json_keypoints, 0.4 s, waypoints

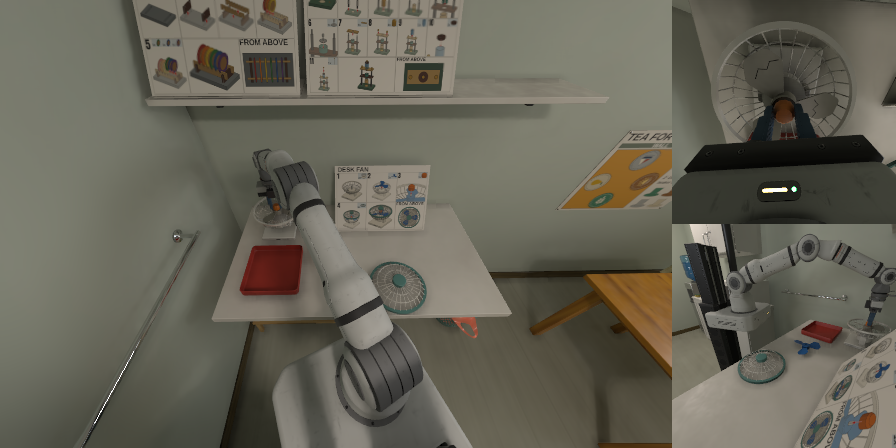R 787 55 138, 0 0 -100, -26 -97 0, 28. Base. Head -24 46. Camera -2 118 789, 64 -28 -72, -41 -91 0
{"arm": {"points": [787.4, 55.2, 257.8, 793.6, 78.4, 137.8, 781.1, 31.7, 137.8]}, "base": [0.0, 0.0, 0.000], "head": [-0.419, 0.799]}

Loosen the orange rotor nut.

{"arm": {"points": [787.8, 54.4, 257.6, 793.4, 83.8, 137.5, 782.0, 24.6, 137.6]}, "base": [1.1, 0.0, 0.001], "head": [-0.418, 0.799]}
